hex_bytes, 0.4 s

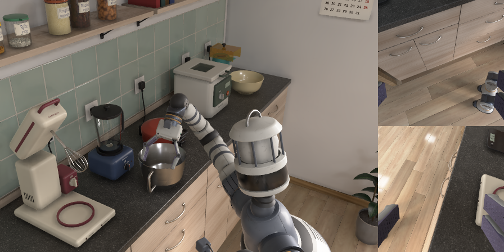R -92 792 1191, -30 71 -63, -95 -18 25, 98. L 26 773 648, -40 78 48, 79 3 61, 120. Camera 1043, 1 48 88, 100 -2 0

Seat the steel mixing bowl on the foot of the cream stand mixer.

5958486BA63A799B3643A800800800800800800000
